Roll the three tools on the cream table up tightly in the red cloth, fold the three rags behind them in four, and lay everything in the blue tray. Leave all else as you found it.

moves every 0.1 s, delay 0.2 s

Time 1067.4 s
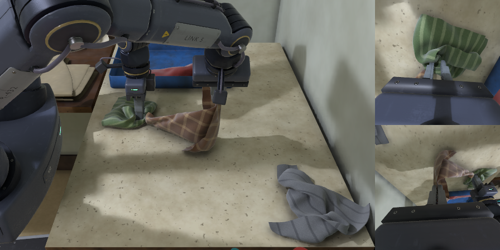C536 R517617432500588548400500501002e467535352 L468652466500600500501500600016e439525493

R501513502 L497502510
R501514501 L497501509
R500514501 L497501509
R500514502 L497502509
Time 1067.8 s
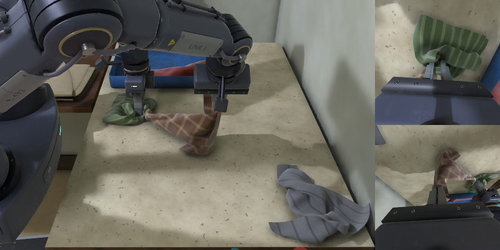C536 R518623433500588548400500501002e469538354 L468652470500600500501500600016e437525495

R500514502 L497502509
R500514500 L497501509
R500515499 L497501508
R499516497 L497502506
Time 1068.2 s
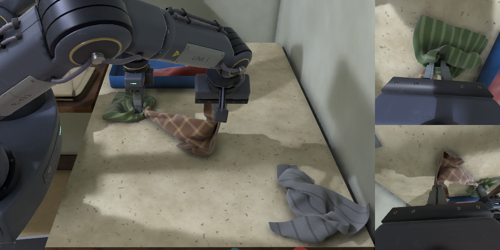C536 R519629434500588548400500501002e472541355 L467652474500600500501500600016e436525497

R498516494
R498516492
R498516491 L499501501
R497516492
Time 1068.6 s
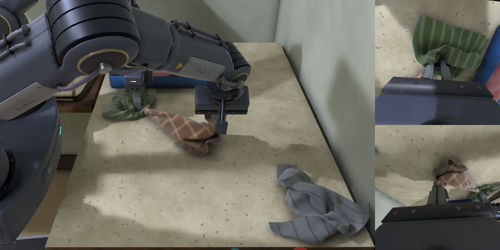C536 R518637432500588548400500501002e473545354 L466652475500600500501500600016e435525497

R497517491
R497515492
R498512493
R498508495
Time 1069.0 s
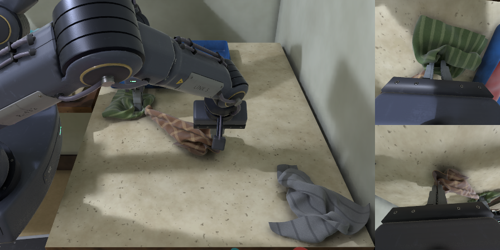C536 R518643429500588548400500501002e475548352 L467652476500600500501500600016e435525497

R498506497
hold
hold
hold
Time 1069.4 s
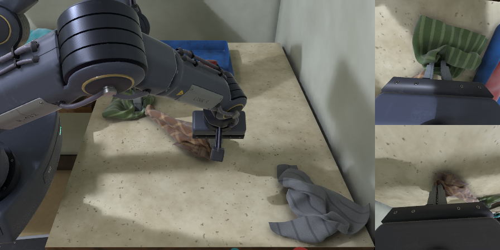C536 R517646427500588548400500501002e475549351 L467652476500600500501500600016e435525497

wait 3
R500499500500500499538
hold
R499499499500500500500
hold
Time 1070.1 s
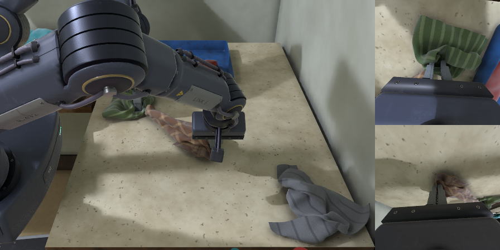C536 R517646427501588548400501501002e475549351 L467652476500600500501500600016e435525497

hold
hold
hold
hold
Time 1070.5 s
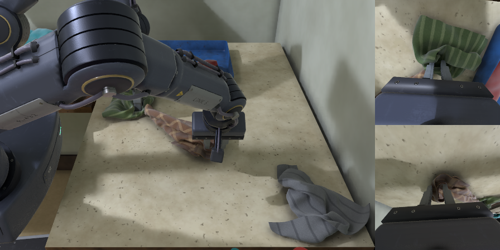C536 R517646427501588548400500501040e475549351 L467652476500600500501500600016e435525497

hold
hold
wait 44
R499497499499501500500
R500493498498501500500
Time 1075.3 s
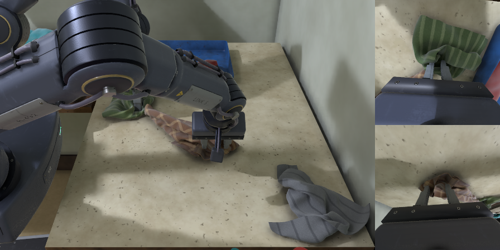C536 R517646427501588548400500501040e475549351 L466652476500600500501500600016e435525497

R500486496497502501500
R501481494496503502500
R501477493494505502500
R501476493494507502500
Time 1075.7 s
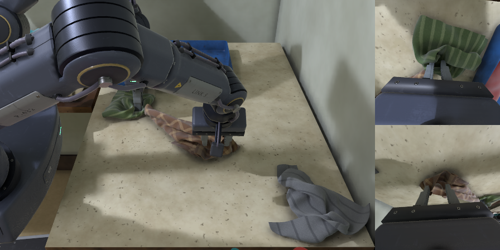C536 R517642426501590544400499504040e473545352 L466652476500600500501500600016e435525497

R501477495494509503500
R501480496494512504500
R501482499494514504500
R502484500494515504500
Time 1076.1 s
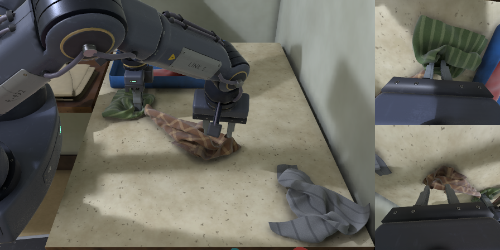C536 R518633423502593536402495517040e468537356 L466652476500600500501500600016e435525497

R502484500494515505500
R502484499494516505500
R502485499495516504500
R501485500495515504500
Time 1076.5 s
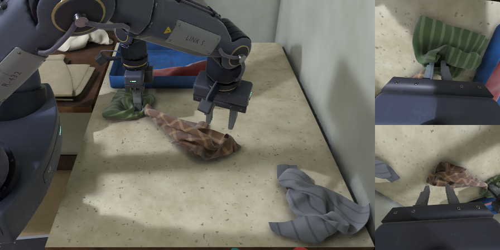C536 R519626423502596528408491538040e465532362 L467652476500600500501500600016e435525497

R501484500494515504500
R501484500494516504500
R501485501495516504500
R501486500495516504500
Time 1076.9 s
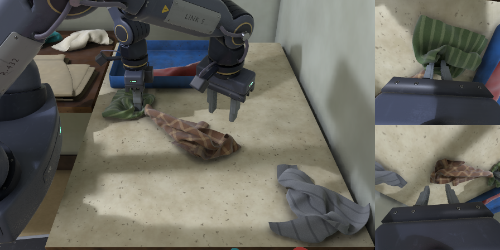C536 R520620423502598520420490559040e462530368 L466652476500600500501500600016e435525497

R501488501495517504500
R500489501496518503500
R500491501496518502500
R501490501497518501500
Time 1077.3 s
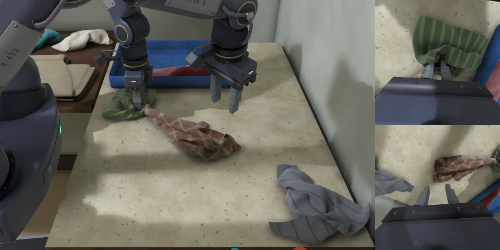C536 R521614424501599512439491579040e461529373 L467652476500600500501500600016e435525497

R500491502497518501500
R500491502497518501500
R500492502496518501500
R500492502497518501500
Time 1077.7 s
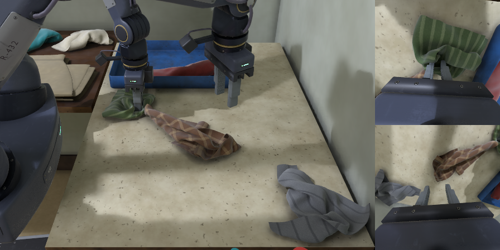C536 R521611425502600508459493591040e459527377 L466652476500600500501500600016e435525497

R500492502497519501500
R500492501497518502500
R500492501497516502500
R500493501497514501500
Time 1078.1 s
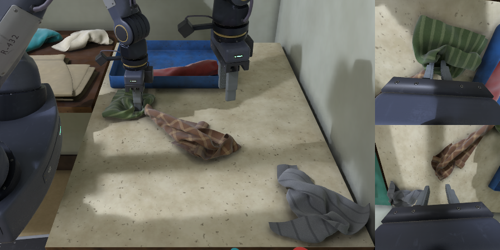C536 R522608426501600503484497599040e458528382 L466652476500600500501500600016e435525497

R499495501498511500500
R499497500499506500500
R499498499500503500500
hold
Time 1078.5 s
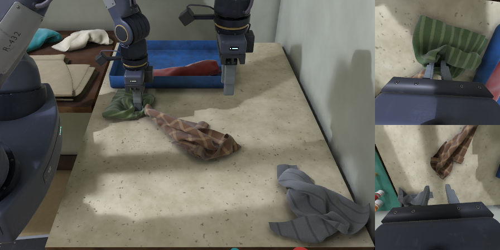C536 R522606426501600500500500600040e458528384 L466652476500600500501500600016e435525497

R499499500500500500500
hold
hold
L499498500500500500524
L499494500
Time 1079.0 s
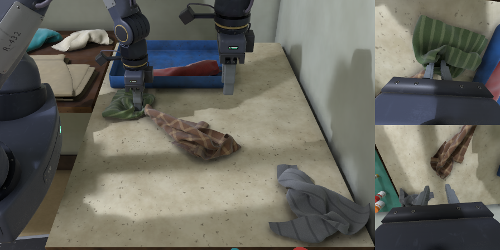C536 R522606426500600500501500600040e458528385 L466652476500600500501500600016e435525497

L499486500
L500479499
R499499499 L501474499
L504472498499500500500
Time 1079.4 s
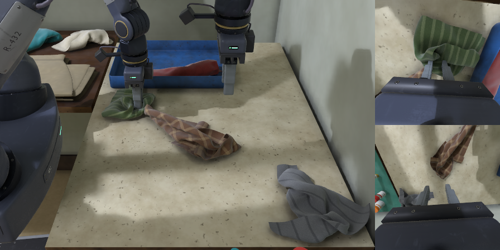C536 R522606426500600500501500600040e458528385 L466647476500600500501500600038e431522498

L508472497
L513474496
L516478495
L518480494
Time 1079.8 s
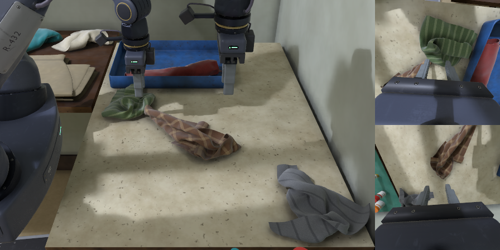C536 R522606426500600500501500600040e458528385 L470636475500600499501501600040e423518499

L519480493
L519482492500502500500
L520487491500504500500
L522490490500506500500
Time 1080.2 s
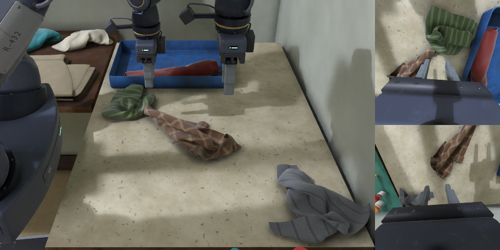C536 R522606426500600500501500600040e458528385 L479627472500600499502501600040e424518498

L523493489501508500500
L523495488501509499500
L521496488500508499500
L518496490500507500500
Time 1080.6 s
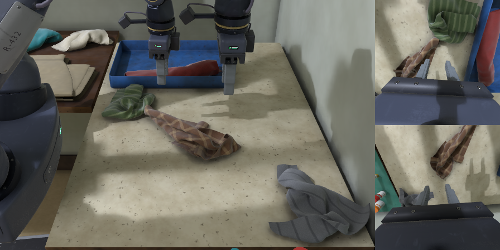C536 R522606426500600500501500600040e458528385 L487625468500600500512500599040e430520496

L513497493500505500500
L507498495500503500500
hold
L500499499500501499500
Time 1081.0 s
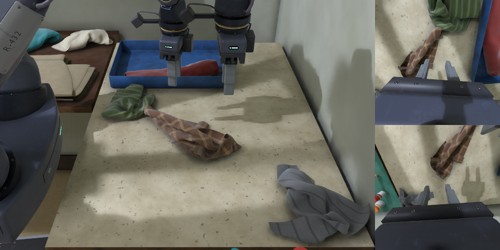C536 R522606426500600500501500600040e458528385 L493624465500600500519500598040e434522495

hold
L499500500500500500500
R499500499500500500494
R497502499500499500500 L500499500500501500500
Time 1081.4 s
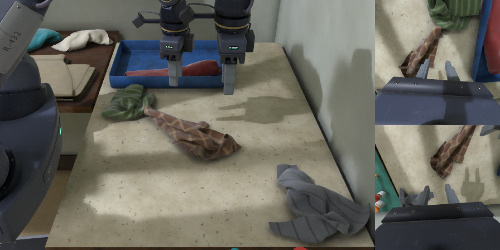C536 R522606426500600500501500600040e458528385 L493624465500600500520500598040e434522495

R495505499500497500500 L501499501500503500500
R491509499501494499494 L502499502500505500500
R487515499501491499500 L503500503500507500500
R484519499501488498494 L504499504500509500500e504506507
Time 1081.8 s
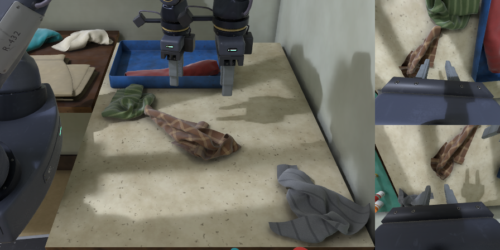C536 R520608426501600500497500600030e457527384 L494624466500600499524501597040e435523495

R482522499501486498500 L505499505500511500500
R481523500501486498494 L506499505500511500500
R480524499501486499500 L505499505500511500500
R481523499501486499494 L505499505500511500500
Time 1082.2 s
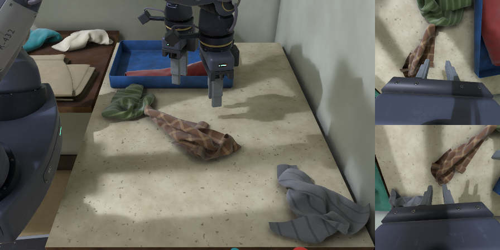C536 R514617426503600502479499598018e455525381 L496624468500600499537501593040e436525498

R481523499501486498500 L505499506500512500500
R481523500501486498496 L506499505500512500500
R481522501501487498500 L506499504501511499500
R483521502502488498497 L505499503501512499500
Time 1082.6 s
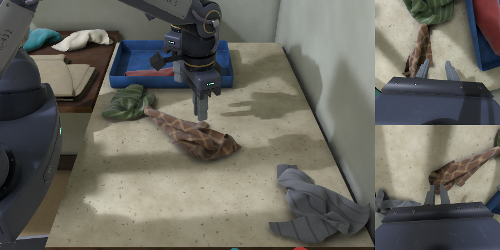C536 R506627426505600504459498591006e455524380 L499624470499600499552501585040e437527499

R483521505502489498500 L505499503500513500500
R484520506502489497500 L505499502500513500500
R484520508501490497500 L506499502500514500500
R485519507501491497500 L505499501500514500500
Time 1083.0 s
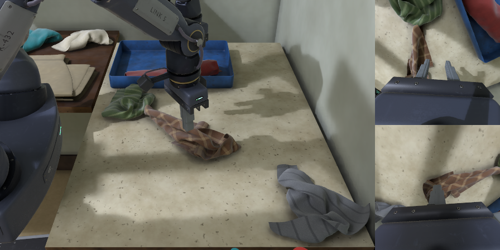C536 R499637428507599507443498582000e456525381 L502624471500600500568500573040e438528500

R488519506501492497500 L505499502500513500500
R492517504501494498500 L504500501500512500500
R495515503501496499500 L504499501500511499500
R498514502 L504499501500510499500
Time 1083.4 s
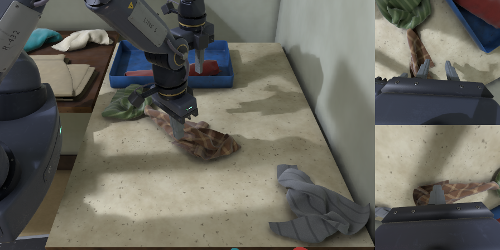C536 R495644431510599509436499577000e457527385 L504624472499600500579501561040e440530501

R499514501 L503499502500509500500
R500512501 L503500502500508500500
R500510501 L502499501500507500500
R500506500 L501499500500505500500
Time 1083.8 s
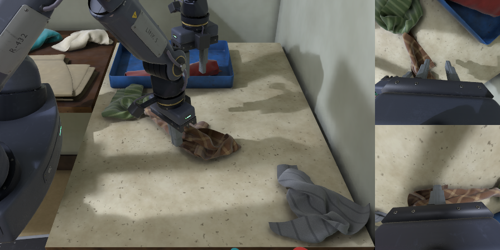C536 R495650432510599510434499575000e459530387 L506624473500600500587500550040e441531502

R500504499 L500499500500503500500
hold
hold
hold
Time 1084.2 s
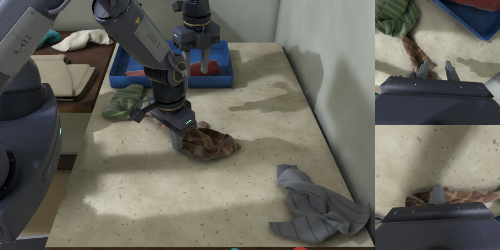C536 R495652432510599510434499576000e460532388 L506624473500600499589501545040e441532503

hold
hold
L500499498
hold
L499499498
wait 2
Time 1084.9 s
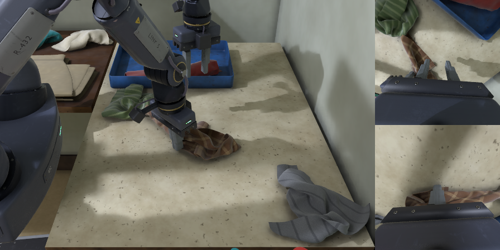C536 R495652432510599510434499576000e460532388 L506623473500600499589501545040e441532502

hold
R500501500
R500502500
R500503500
R499502499
R499502499
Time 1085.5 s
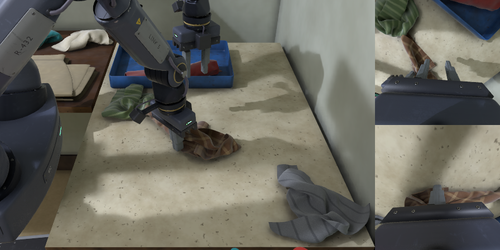C536 R495653432510599510434499576000e460532389 L506623473500600499589501545040e441532502

R499503499
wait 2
R500502500498500502500
R500500500496500505500
R500498500494500506500
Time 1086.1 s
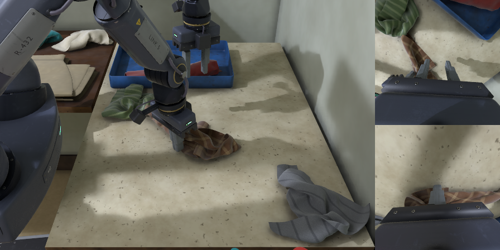C536 R495653432510599510434499576000e461533389 L506623473500600499589501545040e441532502

R500497500494500506500
R500498501495500505500
R500501501496500504500
R501502500496500504500
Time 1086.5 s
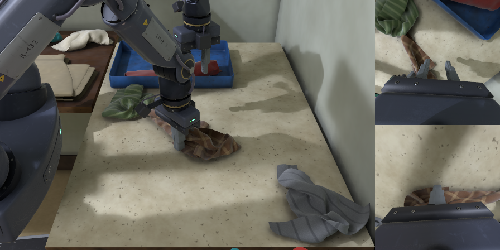C536 R496652432502600502435500576000e463535390 L506623473500600499589501545040e441532502

R501502500496500504500
R500502500
hold
hold
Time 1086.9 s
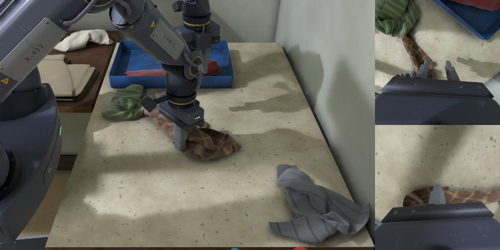C536 R496653433496600496435500576000e464538392 L506623473500600499589501545040e441532502

hold
hold
R499503499
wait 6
R497502498
R494502496
R491502493
R488502490
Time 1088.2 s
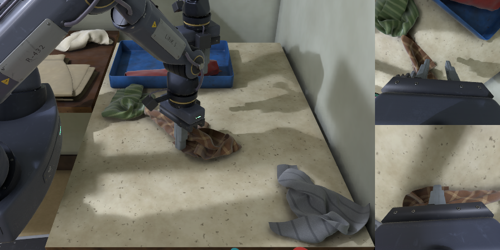C536 R496653433496600496435500576000e464538392 L506624473500600499589501545040e441532502

R486502489
R484502488
R484502487
R485502487
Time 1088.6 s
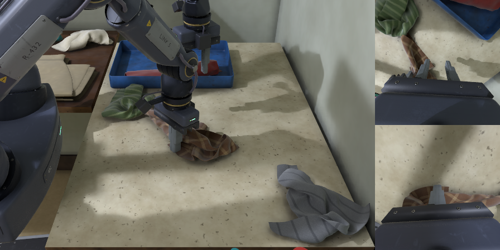C536 R492653430496600497435500576000e462535390 L506623473500600499589501545040e441532502

R486502487
R486502485
R488502484
R489502483
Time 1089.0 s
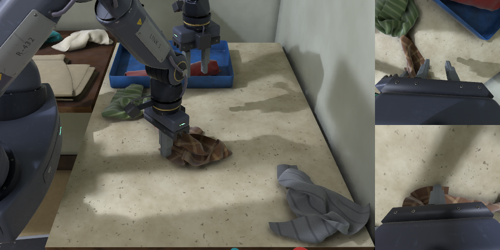C536 R486653425496600497435500576000e460532388 L506623473500600499589501545040e441532502

R490502483
R491502483
R493502483
R494502486
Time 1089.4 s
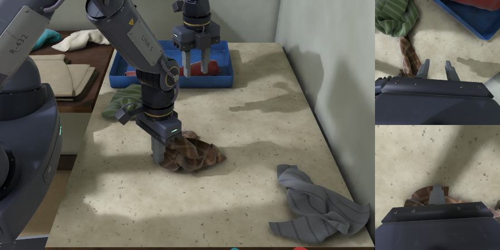C536 R483653419496600497435500576000e459529385 L506623473500600499589501545040e441532502

R495502490
R496502494
hold
hold
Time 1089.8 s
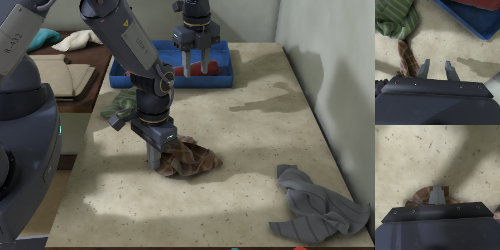C536 R481653415496600497435500576000e458528383 L506623473500600499589501545040e441532502

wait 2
L499499499500501500504
L499500498500502500500
L499501496500504500500
L500503491500507500500
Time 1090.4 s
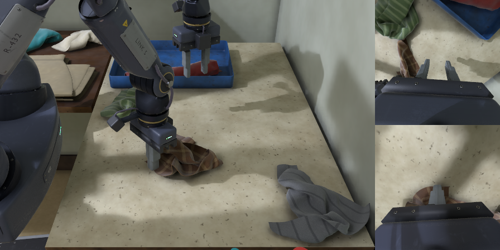C536 R481653415496600497435500576000e458528383 L506624473500600499590501544040e441532502

L500504487499511500500
L499505485499514500500
L499506484498515501500
L499506482498516501500
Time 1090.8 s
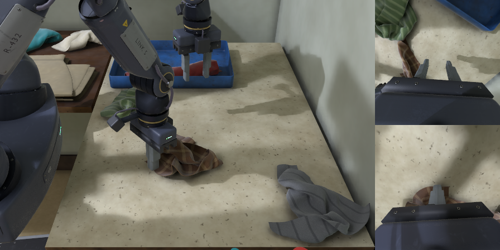C536 R481653415496600496435500576000e458528383 L506625469499600498595501531044e443534502

L499506482498516500500
L499506482499517500500
L499506483499517500500
L499506483498516501500
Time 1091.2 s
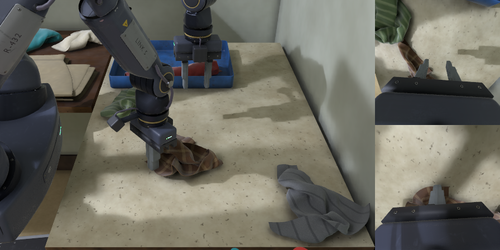C536 R481653415496600496435500576000e458528383 L506628462498600496600503508044e447536501

L499507483498516501500e511512500
L499507483498516500500
L498508482498516500500
L497510482498516500500
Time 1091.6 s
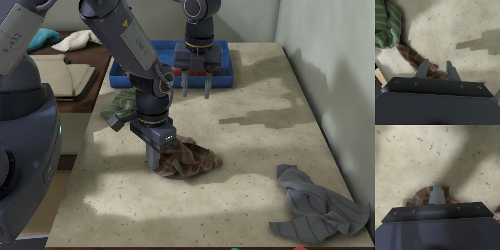C536 R481653415496600496435500576000e458528383 L506632454496600494598503482044e451540500

L496511483498516500500
L495512484497516500500
L495512484496516500500
L495513484497516500500
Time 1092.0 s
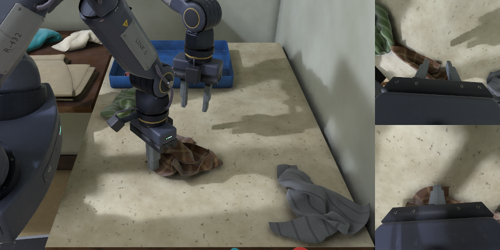C536 R481653415496600496435500576000e458528383 L505636448494600492592503462044e455545499

L494513484497515500500
L494512485497514501500
L496510488497512501500
L497507491498509500500
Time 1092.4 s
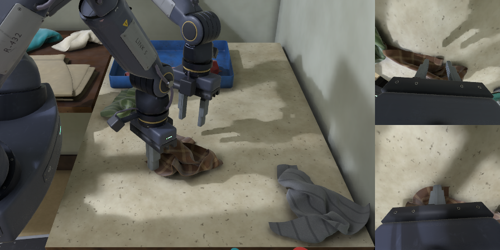C536 R481653415496600497435500576000e458528383 L502642441490599489581501441044e458549498

L498504494499505499500
hold
hold
L499499500500500500500
